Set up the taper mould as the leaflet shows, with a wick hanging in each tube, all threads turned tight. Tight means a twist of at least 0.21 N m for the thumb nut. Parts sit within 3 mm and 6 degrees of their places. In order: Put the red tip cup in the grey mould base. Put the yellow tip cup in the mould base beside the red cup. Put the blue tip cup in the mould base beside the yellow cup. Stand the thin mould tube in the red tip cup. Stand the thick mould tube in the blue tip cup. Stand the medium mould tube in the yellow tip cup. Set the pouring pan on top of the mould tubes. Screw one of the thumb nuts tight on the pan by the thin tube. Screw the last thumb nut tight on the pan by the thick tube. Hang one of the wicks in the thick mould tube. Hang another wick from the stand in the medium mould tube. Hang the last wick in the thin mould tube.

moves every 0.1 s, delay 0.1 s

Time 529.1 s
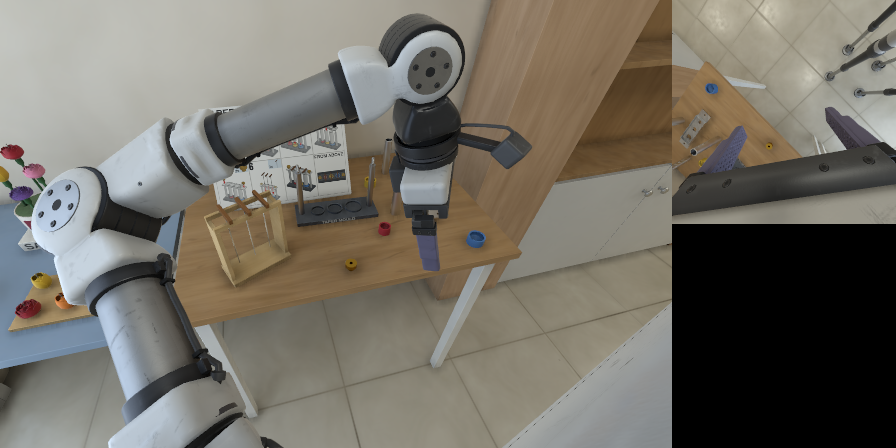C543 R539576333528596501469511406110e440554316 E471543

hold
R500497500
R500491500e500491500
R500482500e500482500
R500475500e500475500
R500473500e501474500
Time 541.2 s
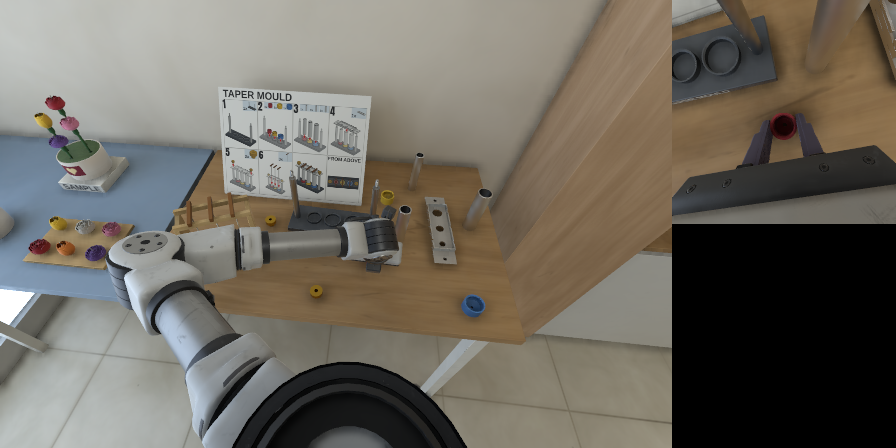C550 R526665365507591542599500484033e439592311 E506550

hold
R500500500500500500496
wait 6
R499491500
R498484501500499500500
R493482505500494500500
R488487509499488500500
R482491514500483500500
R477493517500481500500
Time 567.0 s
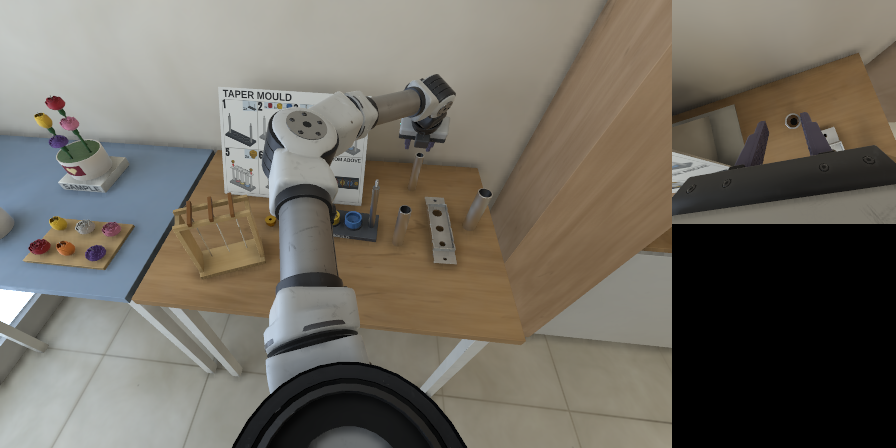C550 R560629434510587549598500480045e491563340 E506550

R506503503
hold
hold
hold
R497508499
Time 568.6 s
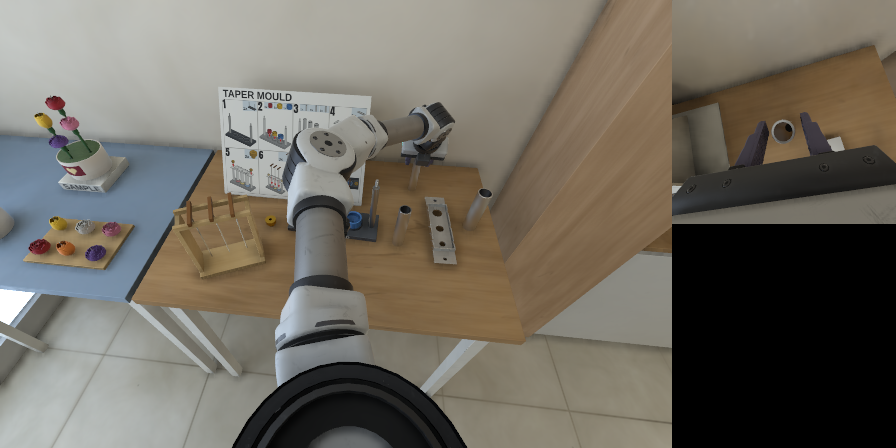C550 R562644435508586550599500483045e497572342 E506550

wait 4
R500500500500500500495
hold
hold
R500492500
R498484499
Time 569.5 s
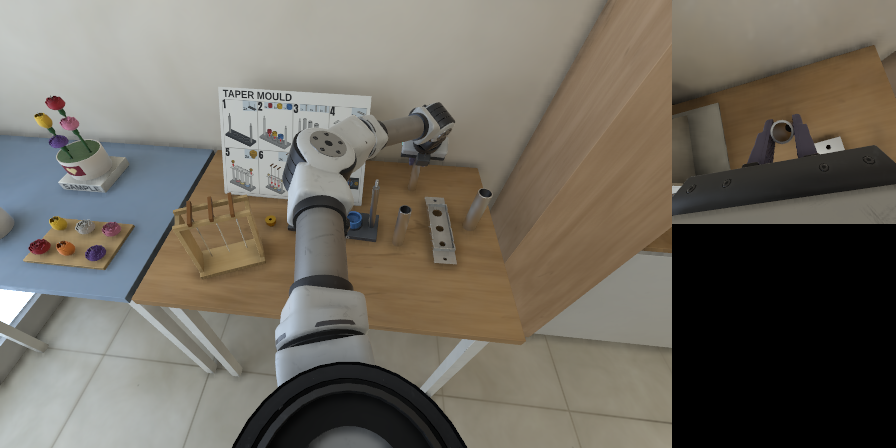C550 R562644435508586550599500483024e497572342 E506550

R491480495500495500500
R482483490500490500500
R473487485500485500500
R465488482499482500500
R461488479499481500500
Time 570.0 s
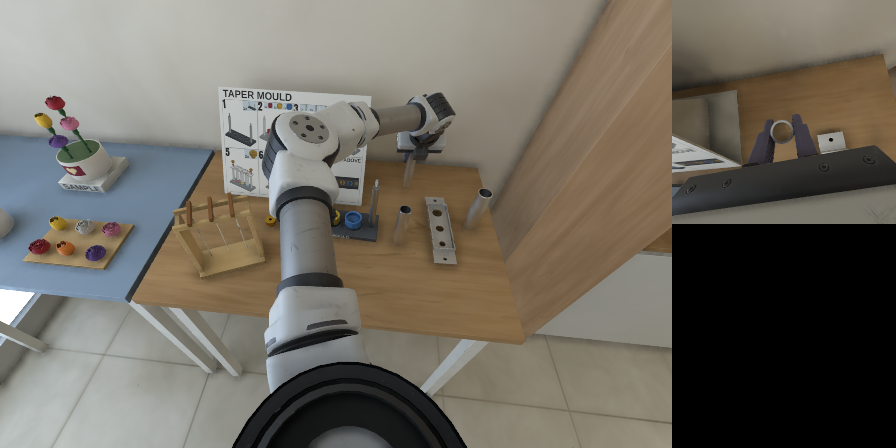C550 R554636431501586551600500498024e491565341 E506550

R459489478499481500500
R459491477500480500500
R460491478500480501500
R461492479499480501500
R462492480499481500500
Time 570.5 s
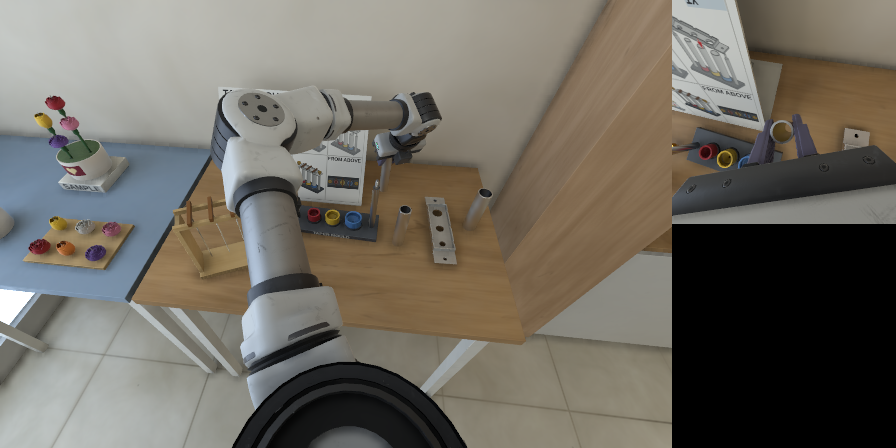C550 R534631420484586548595500532024e478555336 E506550

R461493482499481500500
R461493483500481501500
R460494484500480501500
R460495484500480500500
R458495484499481500500
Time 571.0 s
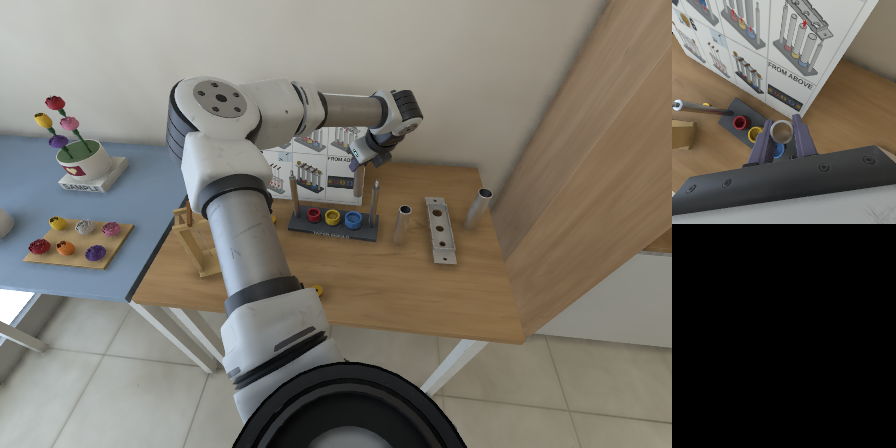C550 R514627411469586540579500562024e469549330 E506550

R457495484499481500500e477502488
R456496484500481500500e476505488
R457499484500481500500
R462500485500482501500
R469503488499484501500
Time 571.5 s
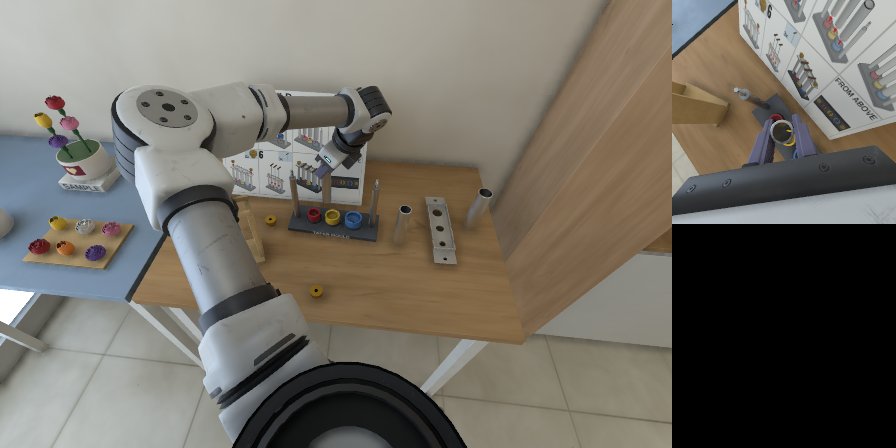C550 R492626402458587528555499584024e458548324 E506550

R480508492499489500500
R489513496500494500500
R496509498
hold
R500500500500500500500
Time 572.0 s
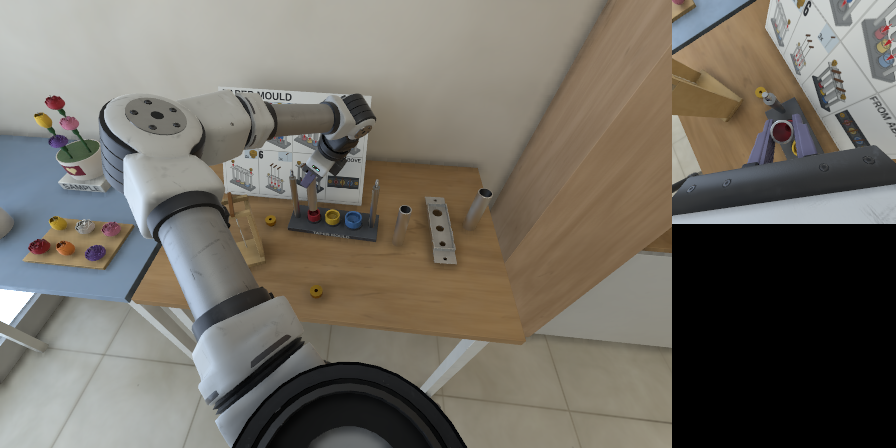C550 R485629399455586521542500591024e455550322 E506550

hold
hold
R500507500
R500513500499500500500
R500516500
R501513500
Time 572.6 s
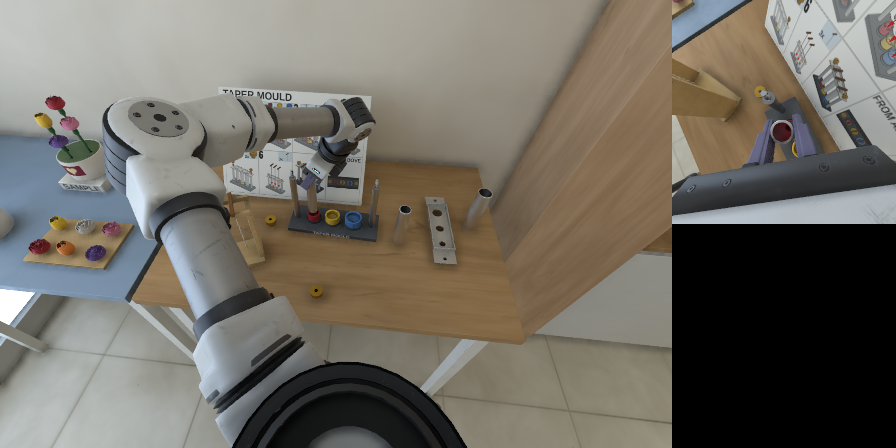C550 R485632399455587521542500591024e455551323 E506550

R501510500
R500509500
R500506500
hold
R500503500500500500500
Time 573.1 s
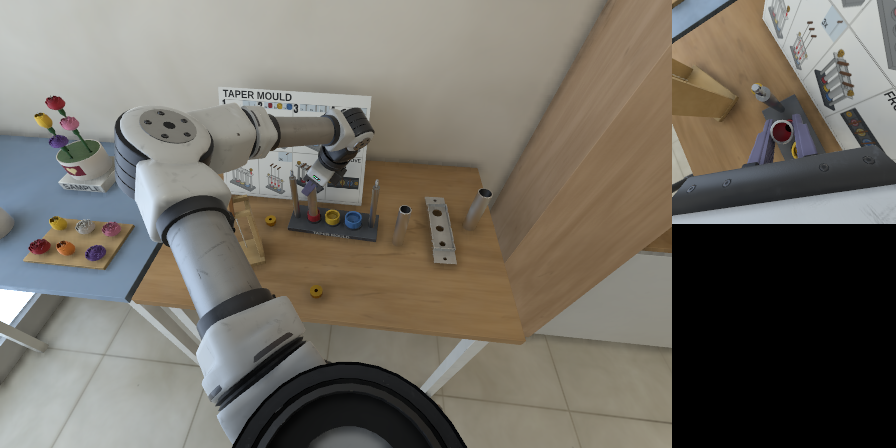C550 R485637400454587521542500591024e455554324 E506550

hold
hold
R500503500500500500510
hold
hold
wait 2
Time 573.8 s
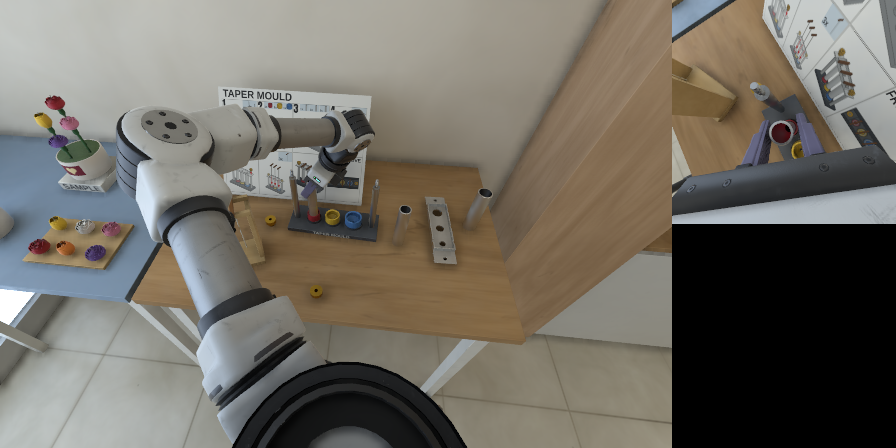C550 R485637399454586521542501591034e455554324 E506550

hold
R500489500
R501478500
R503467500500501500500
R507464501500503499522
R521469502499509499500e503488498
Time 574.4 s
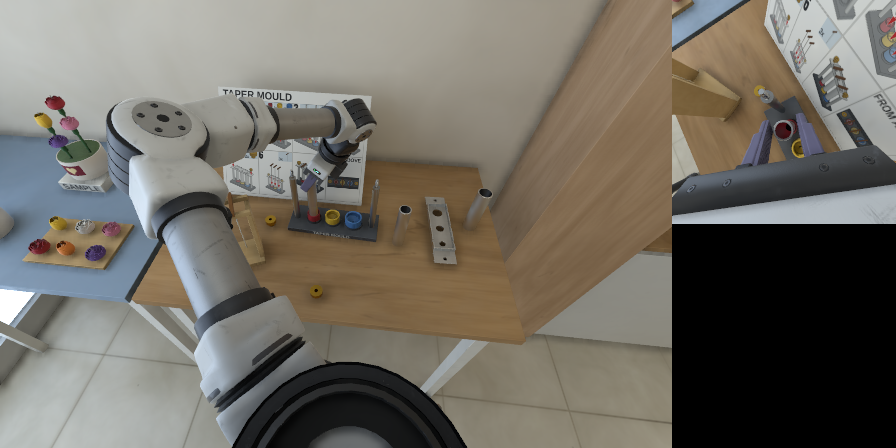C550 R485630399454586521543500590034e455550323 E506550

R535477504499515498500e504502504
R549487505499519498500e510508510
R555492506499519498500
R560495507498520498500
R559496507498520498500
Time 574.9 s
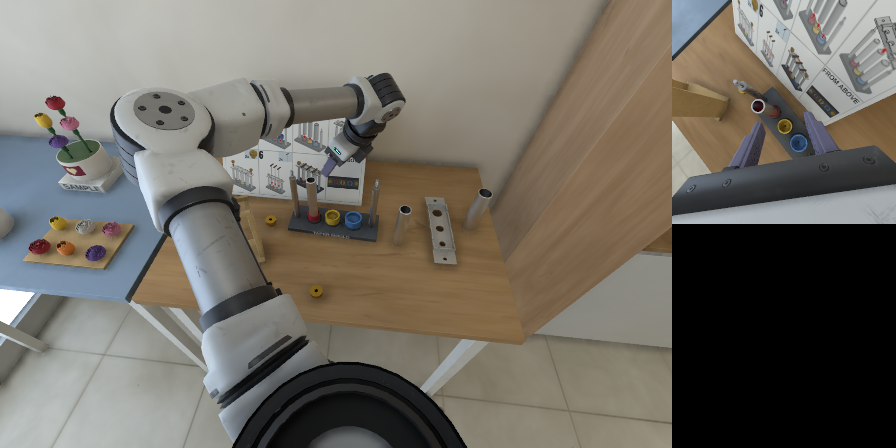C550 R507619402464588531566500575056e462549327 E506550

R558499506498521498500
R556500505498520498500
R557503503498520498500
R557504500498520498500
R558507497498521498500
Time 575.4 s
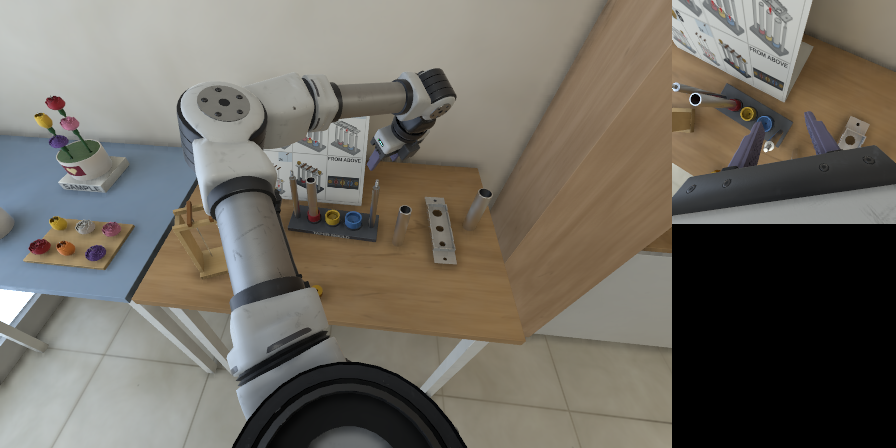C550 R533619404478590537586501551056e472551333 E506550

R558508494498521498500
R558509492498520499500
R558510490498520499500
R559511490497520499500
R558510490497520499500
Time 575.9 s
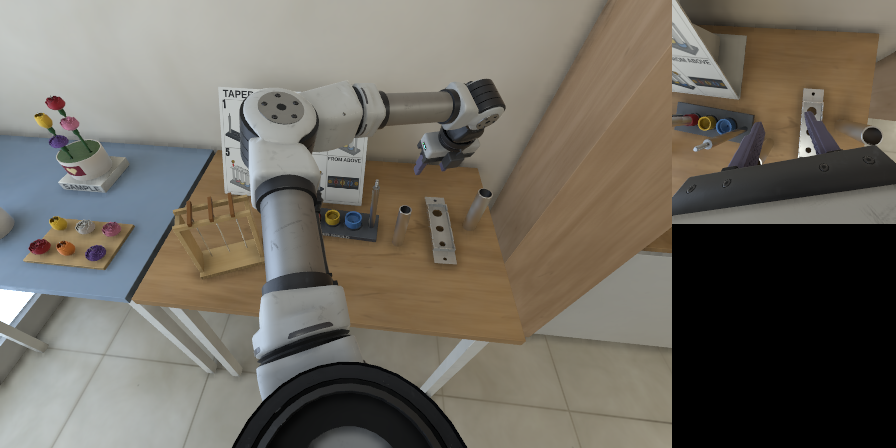C550 R563623401493592538599500517056e486556338 E506550

R558511490498520499500
R556512491498518499500
R549514492498513500500
R540513493499508500500
R523508496
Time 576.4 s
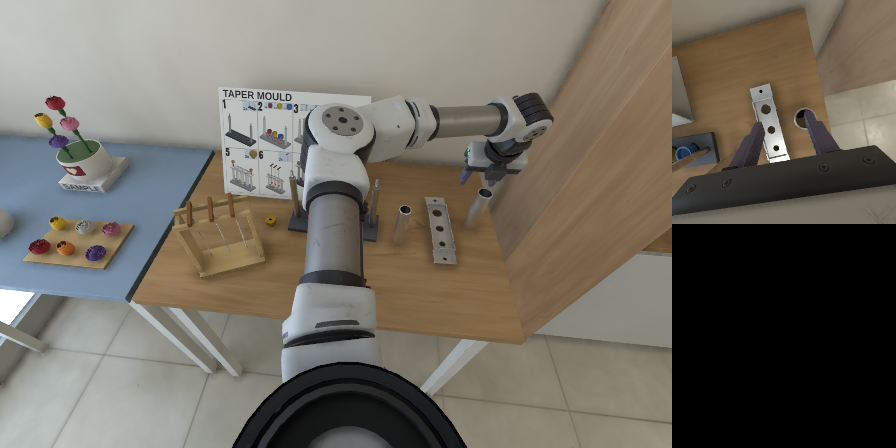C550 R591629397505594534599500486056e505563342 E506550

hold
R500499500
hold
R500500500
hold
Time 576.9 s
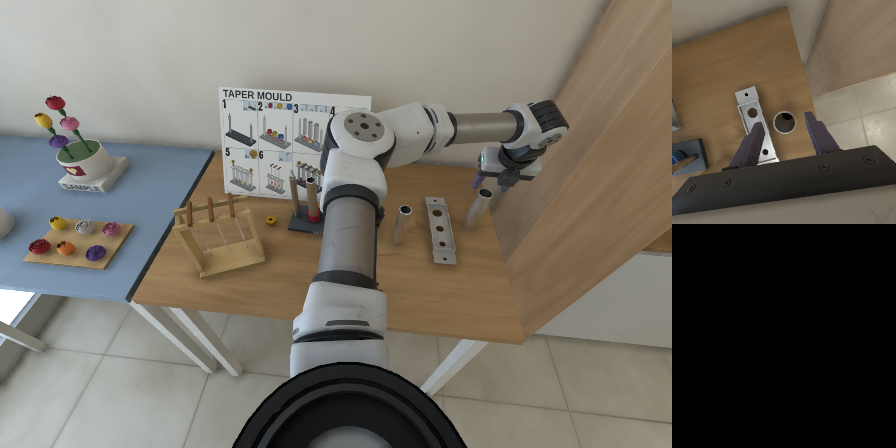C550 R597631396506594534599500483056e510565342 E506550

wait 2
R500509502
R499518504
R499526503
R500527501
R500524500
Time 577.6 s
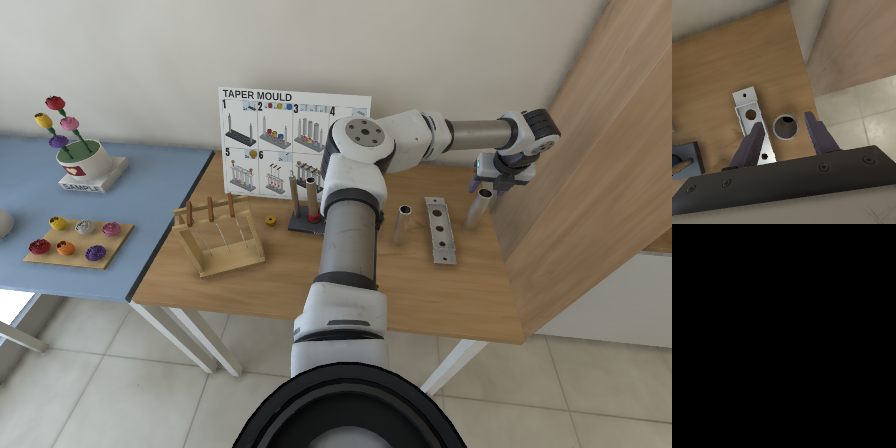C550 R596637397506594534599500483056e510568342 E506550

R501518500
R500509500
hold
hold
R500500500
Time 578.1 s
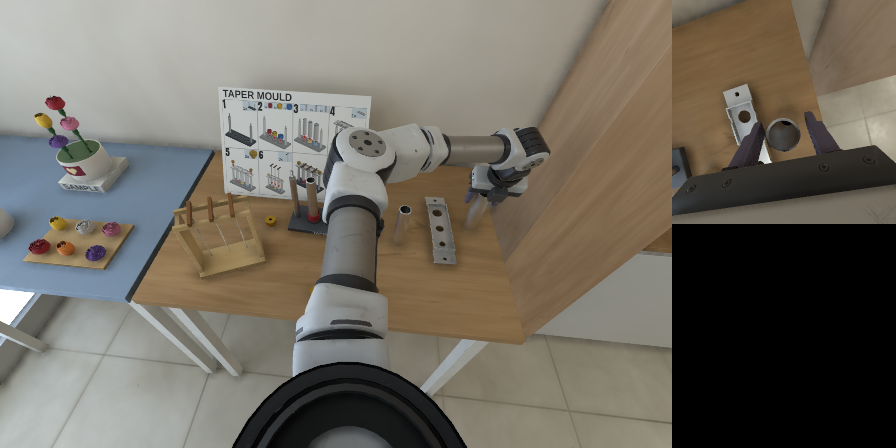C550 R596645397506594534599500483056e511572342 E506550

hold
R500500500500500500475
hold
hold
hold
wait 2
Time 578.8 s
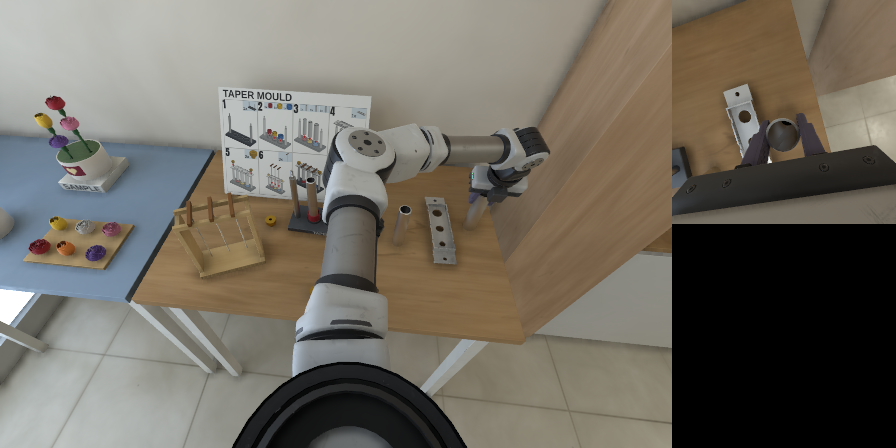C550 R596644397506594534599500483035e511572342 E506550

hold
R500500500500500500495
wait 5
R500491500
R497481501500499500500
R485472503500494500500
R471469506500489500500
R458472508500486500500
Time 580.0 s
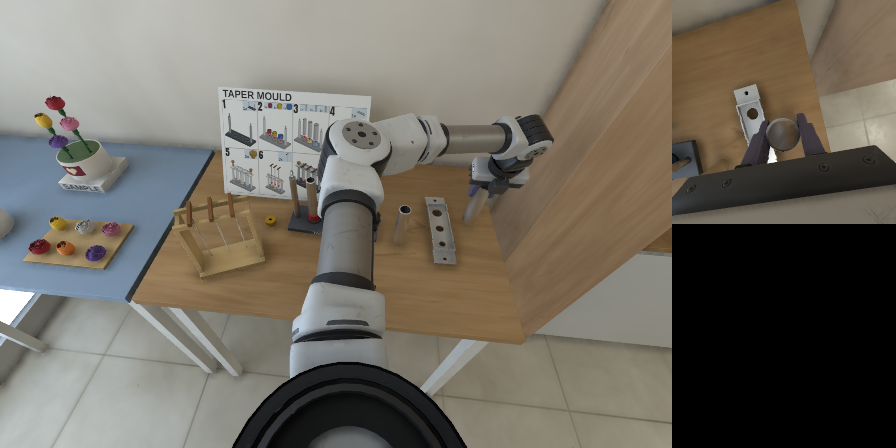C550 R593637397504594534599500488035e509568342 E506550

R451478509500485500500
R447484509500484501500
R446488508499483500500
R445492507499483500500
R444496507500483500500
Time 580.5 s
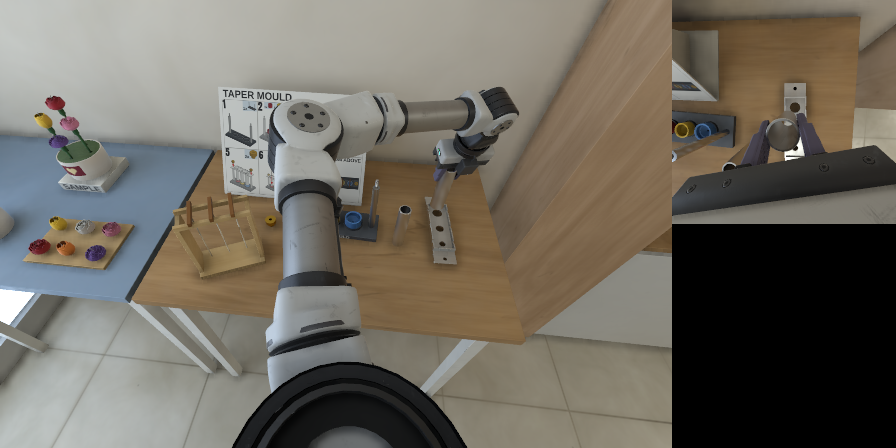C550 R567627401495594534599499515035e492560340 E506550

R444498507500484501500
R444498508500484501500
R445497509500485500500
R445497509500485500500
R444497506500485500500
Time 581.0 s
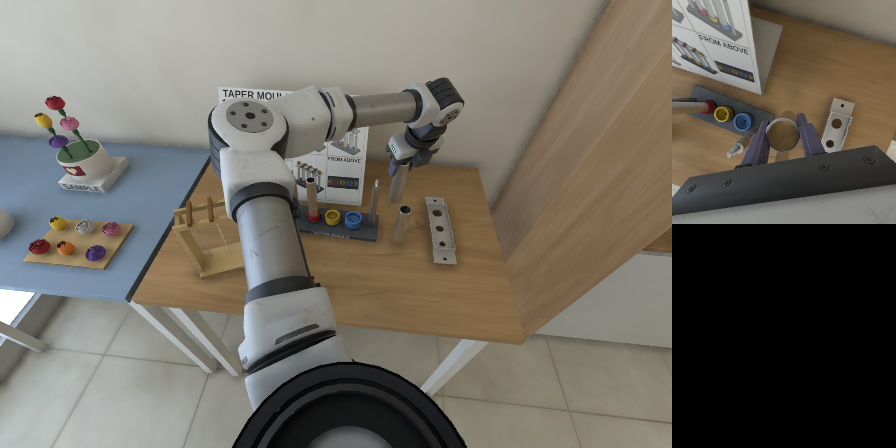C550 R539626405486594531591499542035e476557336 E506550

R446497501500484500500
R452497491500483501500
R461498482499482501500
R475501476499482501500
R485505475500484500500
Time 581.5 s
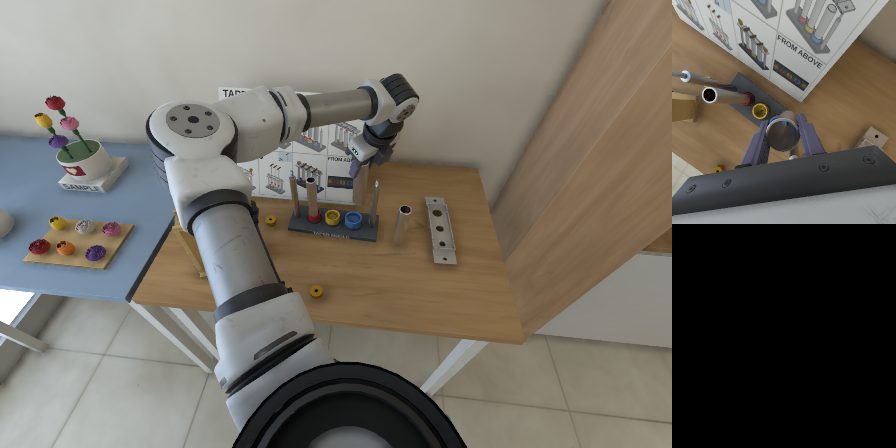C550 R515625402477594526575500567035e462555329 E506550

R494511481500489500500
R497514488500493500500
R500511495
hold
hold
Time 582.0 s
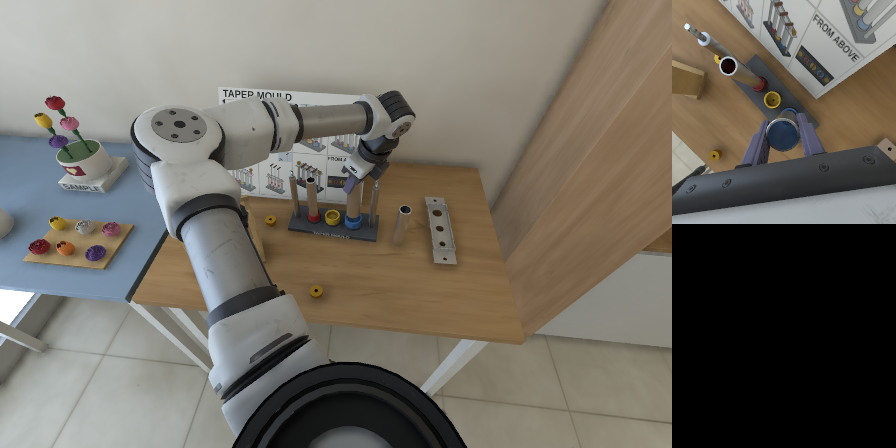C550 R513630395474594522564500577035e459555327 E506550

R500499499
hold
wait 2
R500507502
R499513502
R499515502
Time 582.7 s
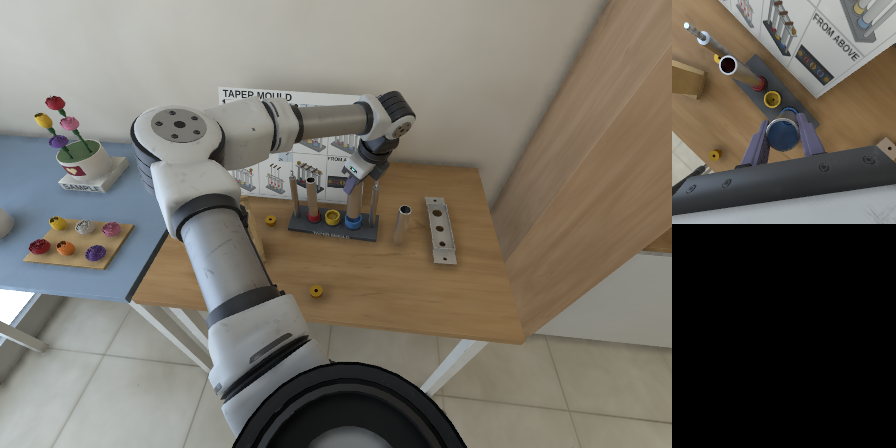C550 R513631395474594522564500577035e459555327 E506550

R500512501
R500511500
R500510499
R500508500
hold
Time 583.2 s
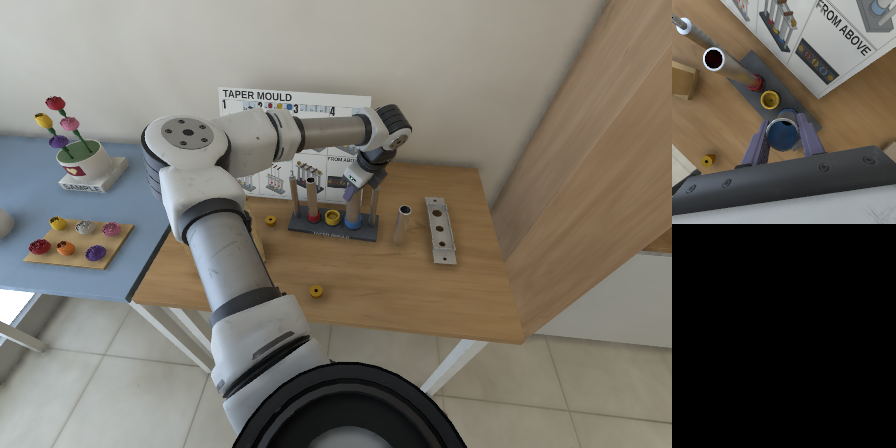C550 R513637395474594522564500577036e459559328 E506550

hold
R500502500500500500510
hold
hold
R500501500
